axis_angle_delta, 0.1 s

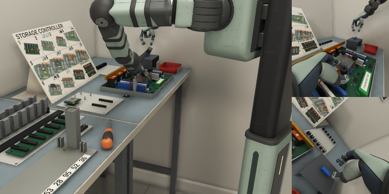R 673 -248 137, 1 -1 -100, 94 35 1, 28, tips 13 19 104, 20 60 106, 5 59 105, -8 34 55. L 475 5 62, -13 -76 -64, -99 17 0, 17, tips 13 -19 105, 13 -61 105, 5 -36 62, -8 -34 55. Base. Camera -434 1052 481, 61 -71 -36, -75 -66 2

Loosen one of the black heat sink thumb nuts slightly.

right position: 0.0 0.0 0.0; gripper: 2.9; thumb: 0.0 0.0 0.0; index: 0.0 0.0 0.0; middle: 0.0 0.0 0.0; ring: 0.0 0.0 0.0
left position: 0.1 -0.1 -0.1; rotation: -0.13 -0.19 -0.97 0.5; gripper: 1.0; thumb: 0.0 -0.5 0.0; index: 0.0 0.5 0.0; middle: 0.1 0.0 0.0; ring: 0.0 0.1 0.0
